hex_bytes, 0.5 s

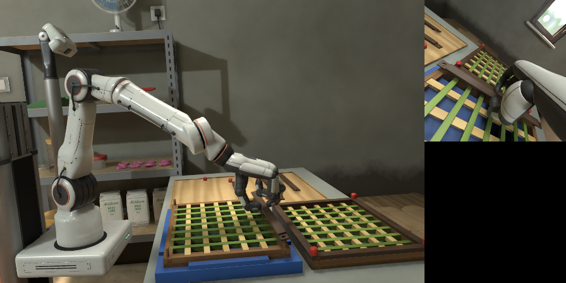R 134 337 932, 19 98 2, 98 -19 7, 4, tips 25 48 155, 26 83 157, 9 64 89, -14 61 79, -31 59 72. Base. Camera 1171, -1 14 99, 100 6 0

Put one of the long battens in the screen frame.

7FB82C81481A815803FFF800800800800800800800800800800800800800800800800800800
